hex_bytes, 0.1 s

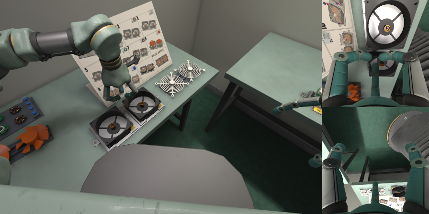R 376 348 169, 0 100 0, -99 0 -16, 142, tips 0 -82 147, 71 41 147, -71 41 147. L -145 443 363, 0 100 0, 97 0 -24, 20, tips 0 18 132, 15 -9 132, -16 -9 132. Base. Camera 543, 0 82 58, 100 0 0

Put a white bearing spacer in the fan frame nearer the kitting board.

7FF8047FF80080080000080080080080080080080080080077B701800800800800DC2800800800800800800800800800800800800
